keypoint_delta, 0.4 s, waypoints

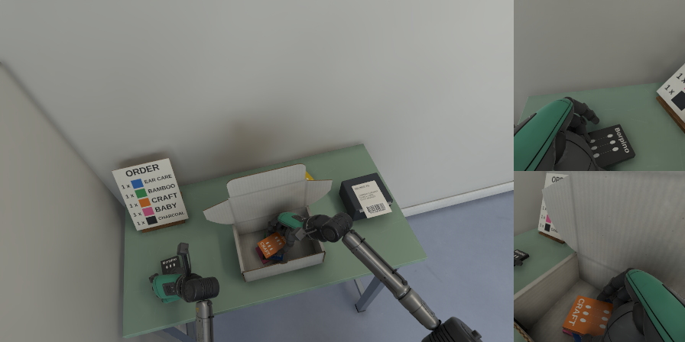R -23 874 377, -49 83 -27, -48 0 88, 33, tips 15 13 124, 15 76 126, 6 45 63, -11 43 56, -22 42 51. L -331 914 312, -17 79 59, 95 -2 30, 51, tips 15 -1 125, 15 -91 125, 6 -43 74, -10 -40 66, -22 -39 60. Base. Camera 933, -7 81 58, 100 8 0

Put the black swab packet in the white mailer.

R500506500493501514507501487t500512499i501488498r500500500l500500500 L500509501493500498507500502t500495500i500507500m500500500r500500500l500500499 B500500500
